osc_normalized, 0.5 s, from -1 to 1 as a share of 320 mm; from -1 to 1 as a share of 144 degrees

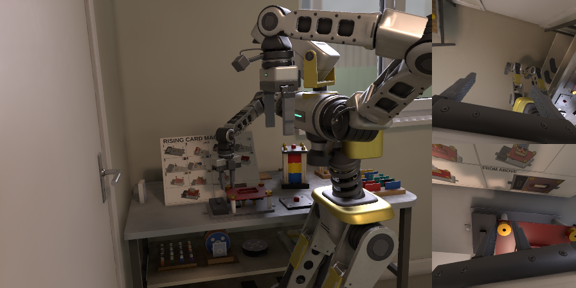R 274 -358 845, 0 0 -100, -95 -32 0, 32. L 269 301 1179, 0 0 -100, 0 -100 0, 110. Base. Camera 508 1036 1293, -14 -97 -19, -99 15 -6

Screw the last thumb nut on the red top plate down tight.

[0.001, 0.001, 0.000, 0.000, 0.001, 0.445, 0.41, 0.000, 0.000, 0.000, 0.000, 0.000, 0.000, -1.00, 0.000, 0.000, 0.000]
